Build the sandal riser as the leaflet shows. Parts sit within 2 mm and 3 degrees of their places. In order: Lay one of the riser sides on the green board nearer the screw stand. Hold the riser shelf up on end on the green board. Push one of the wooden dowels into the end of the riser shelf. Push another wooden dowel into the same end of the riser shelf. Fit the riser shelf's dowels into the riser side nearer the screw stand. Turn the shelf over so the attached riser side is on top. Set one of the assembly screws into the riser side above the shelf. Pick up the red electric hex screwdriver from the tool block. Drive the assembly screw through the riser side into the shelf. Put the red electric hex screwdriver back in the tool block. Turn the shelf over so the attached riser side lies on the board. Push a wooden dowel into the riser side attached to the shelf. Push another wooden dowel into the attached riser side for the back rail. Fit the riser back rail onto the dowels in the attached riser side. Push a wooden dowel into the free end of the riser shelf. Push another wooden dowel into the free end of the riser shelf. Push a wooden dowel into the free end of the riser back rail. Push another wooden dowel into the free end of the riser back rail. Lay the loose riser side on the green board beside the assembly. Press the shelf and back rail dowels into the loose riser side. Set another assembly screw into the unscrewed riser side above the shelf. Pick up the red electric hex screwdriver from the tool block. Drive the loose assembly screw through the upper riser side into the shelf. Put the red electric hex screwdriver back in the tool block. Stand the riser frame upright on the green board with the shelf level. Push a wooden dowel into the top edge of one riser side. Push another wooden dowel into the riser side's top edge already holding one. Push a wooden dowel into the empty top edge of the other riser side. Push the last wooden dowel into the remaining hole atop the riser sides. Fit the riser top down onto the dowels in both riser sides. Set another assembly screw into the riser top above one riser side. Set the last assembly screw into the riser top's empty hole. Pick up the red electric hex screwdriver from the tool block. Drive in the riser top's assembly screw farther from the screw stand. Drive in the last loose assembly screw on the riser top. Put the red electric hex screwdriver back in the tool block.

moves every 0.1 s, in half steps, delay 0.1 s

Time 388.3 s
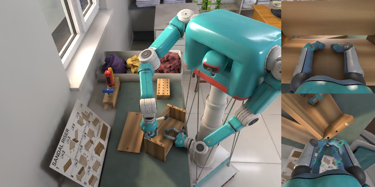C543 R498724413500600500453500412003t500491622i508500623m500507623r492500623e502659484 L519758439414505550534431564019t500518622i519500623m500486622r487500622e621712430

R503510503i488499493r512499493 Lt499474484i459499463m497540458r539499458
R503508503i488499493r512499493 Lt499474484i459499463m497540458r539499458
R501506502499500498500i488499493r512499493 Lt499474484i459499463m497540458r539499458
R501504502t500508496i488498493r512498493 Lt499474483i459499463m497540458r539499458
Ri488498493r512498493 Lt499474483i459499463m497540458r539499458
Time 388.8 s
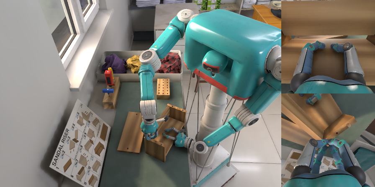C543 R498726413500600499453500412003t500491622i508500623m500507623r492500623e503660484 L519758439414505550534431564019t500518622i519500623m500486622r487500622e621712430

Ri489498493r512498493 Lt499474484i459499463m497540458r539499458
Ri489498493r512498493 Lt499474484i459499463m497540458r539499458
Ri489498493r512498493 Lt499474484i459499463m497540458r539499458
Rt500505497i492499496m500492496r508499496 Lt499474484i459499463m497540458r539499458
R501500502t500501499i498500499m500498499r502500499 Lt499474484i459499463m497541458r539499458
R501498502t500499500i501500500m500501500r499500500 Lt499474484i459499463m497541458r539499458
R501492502t500498500i502500500m500502500r498500500 Lt499474484i459499463m497540458r539499458
R501486502t500498500i502500500m500502500r498500500 Lt499474484i459499463m497540458r539499458
R501478502t500498500 Lt499474484i459499463m497540458r539499458
R503476500t500499500 Lt499474483i459499463m497541458r539499458
